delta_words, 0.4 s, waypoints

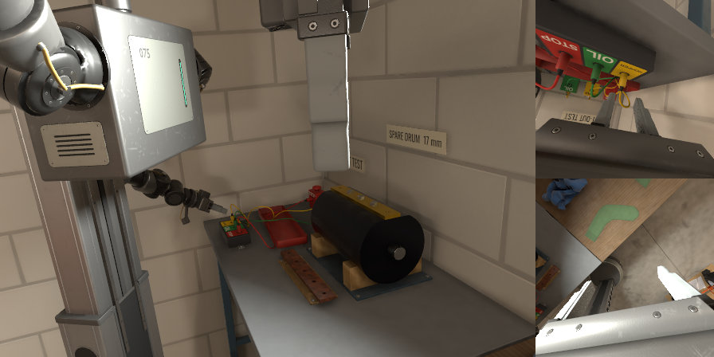R 45 43 267, 0 100 0, -21 0 -98, 110. L -224 474 1340, 71 54 45, -54 0 84, 33. Base. Camera 577, -2 26 96, 100 9 0

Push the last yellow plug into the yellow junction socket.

R right 0 L left 8 up 82 away 23 tipaway 2 ccw 1 tipright 8 B500500500
